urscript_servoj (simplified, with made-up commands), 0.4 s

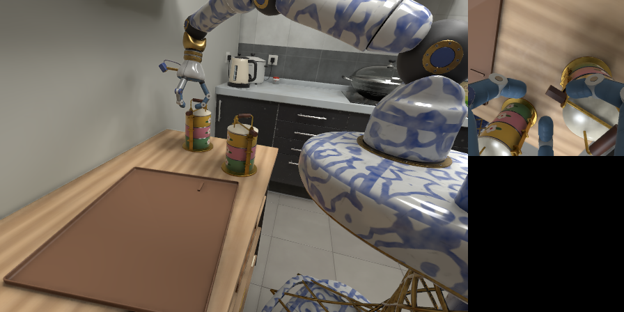R joints -14 66 -31 48 41 79 53, 668 72 170, -9 20 -98, 39 -89 -22, 47, tips 0 -32 134, 28 16 133, -27 15 133. Torso joints 485. Camera -4 553 375, 61 -67 -42, -71 -70 8
servoj([-0.2431, 1.1578, -0.5439, 0.8423, 0.7093, 1.3777, 0.9327])
rq_move(170)
set_thumb([0.000, -0.032, 0.134])
set_index([0.028, 0.016, 0.133])
set_middle([-0.027, 0.015, 0.133])
set_torso([0.485])

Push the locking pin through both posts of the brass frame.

servoj([-0.2856, 1.0510, -0.5529, 0.8558, 0.6755, 1.4598, 0.9900])
rq_move(168)
set_thumb([0.000, -0.032, 0.132])
set_index([0.029, 0.016, 0.133])
set_middle([-0.028, 0.016, 0.133])
